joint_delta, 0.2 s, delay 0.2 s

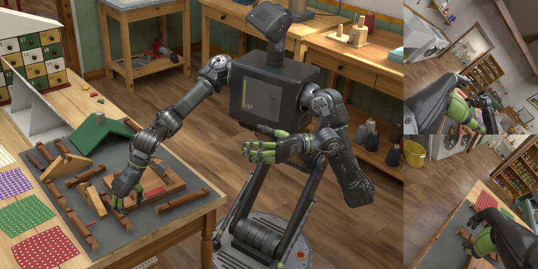R joints 66 7 -39 60 20 -92 39, 657 -115 101, -13 0 -99, 97 -22 -13, 38, tips 15 21 124, 24 73 125, 6 74 125, -10 40 66, -21 39 60. L joints 18 38 14 137 71 -55 87, 424 171 363, 23 -97 3, -97 -23 -4, 96, tips 15 12 123, 21 -106 124, 4 -106 125, -13 -107 122, -28 -104 102. Torso joints 367. Base. Camera 1354 708 1049, -66 -52 -54, -62 79 0

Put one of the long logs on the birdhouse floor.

R528465394416402479472499t500500500i500499500m500500500r500500499l501499500 L500500500500500500500500 B500500500
